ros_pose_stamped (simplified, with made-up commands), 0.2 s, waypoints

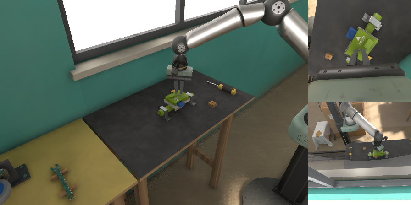R 348 -531 961, 0 0 -100, 59 -81 0, 13. Camera 975 65 1513, -51 -64 -58, -77 64 -3
pose: {position: {x: 0.3477, y: -0.5307, z: 0.9613}, orientation: {x: -0.951, y: -0.308, z: 0.000, w: 0.000}}
gripper: {position: 0.0127}

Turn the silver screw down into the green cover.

pose: {position: {x: 0.3474, y: -0.5297, z: 0.9603}, orientation: {x: -0.851, y: -0.525, z: 0.000, w: 0.000}}
